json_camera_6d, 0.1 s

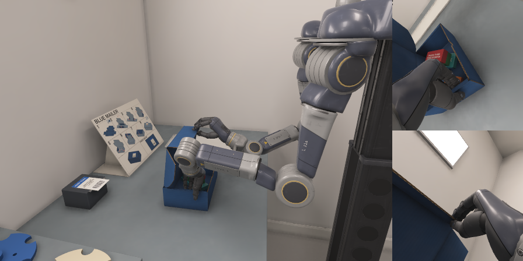R 0 -4 1014, -87 8 48, -24 -93 -28, 0, tips 17 39 124, 21 51 125, 6 51 125, -12 49 120, -28 49 109. L 2 230 897, -7 95 30, -23 28 -93, 4, tips 15 -36 124, 18 -54 125, 4 -54 125, -12 -54 121, -28 -52 109. Base. Camera 1388, -3 -94 -35
{"right": {"position": [0.000, -0.004, 1.014], "rotation": [-0.421, 0.364, -0.831, -0.242, -0.928, -0.284], "gripper": 0.000, "thumb": [0.017, 0.039, 0.124], "index": [0.021, 0.051, 0.125], "middle": [0.006, 0.051, 0.125], "ring": [-0.012, 0.049, 0.120], "little": [-0.028, 0.049, 0.109]}, "left": {"position": [0.002, 0.230, 0.897], "rotation": [0.970, 0.140, -0.200, -0.232, 0.277, -0.932], "gripper": 0.004, "thumb": [0.015, -0.036, 0.124], "index": [0.018, -0.054, 0.125], "middle": [0.004, -0.054, 0.125], "ring": [-0.012, -0.054, 0.121], "little": [-0.028, -0.052, 0.109]}, "base": [0.000, 0.000, 0.000]}

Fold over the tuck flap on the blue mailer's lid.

{"right": {"position": [0.002, -0.015, 1.010], "rotation": [-0.422, 0.378, -0.824, -0.364, -0.903, -0.228], "gripper": 0.000, "thumb": [0.020, 0.071, 0.108], "index": [0.019, 0.035, 0.117], "middle": [0.005, 0.038, 0.118], "ring": [-0.011, 0.047, 0.119], "little": [-0.028, 0.048, 0.109]}, "left": {"position": [0.002, 0.234, 0.899], "rotation": [0.971, 0.137, -0.198, -0.229, 0.276, -0.933], "gripper": 0.000, "thumb": [0.018, -0.070, 0.107], "index": [0.020, -0.035, 0.116], "middle": [0.005, -0.049, 0.123], "ring": [-0.012, -0.052, 0.120], "little": [-0.027, -0.051, 0.109]}, "base": [0.000, 0.000, 0.000]}
